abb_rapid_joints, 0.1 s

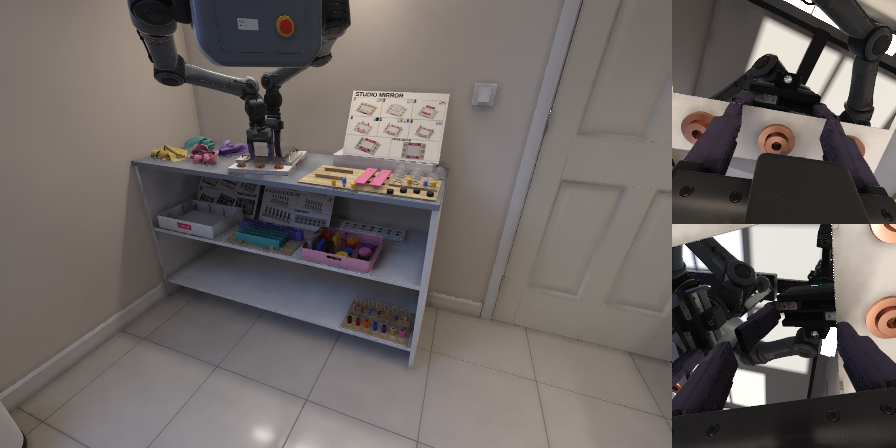R joints 74 18 -104 57 -70 8 -108, 527 -149 896, -17 10 -98, 83 -52 -20, 94. L joints 62 5 -98 85 -70 -33 134, 382 -60 882, 12 -7 -99, -53 -85 0, 77. Torso joints 712. Base. Camera -1035 220 1239, 82 -37 -44, -41 -91 1
T_ROB_R: MoveAbsJ [73.8,17.6,-103.9,57.0,-69.7,7.9,-107.6], vmax, fine, tool0;
T_ROB_R: g_MoveTo 94.0;
T_ROB_L: MoveAbsJ [61.5,4.6,-97.7,84.6,-70.3,-33.3,133.6], vmax, fine, tool0;
T_ROB_L: g_MoveTo 76.8;
Set_torso [712.1];
Set_base [0.0,0.0,0.0];

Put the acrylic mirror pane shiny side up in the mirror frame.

T_ROB_R: MoveAbsJ [73.7,17.5,-103.9,57.1,-69.9,8.2,-107.6], vmax, fine, tool0;
T_ROB_L: MoveAbsJ [61.6,4.7,-97.7,84.6,-69.8,-33.6,133.4], vmax, fine, tool0;
T_ROB_L: g_MoveTo 76.4;
Set_base [0.1,0.1,0.0];
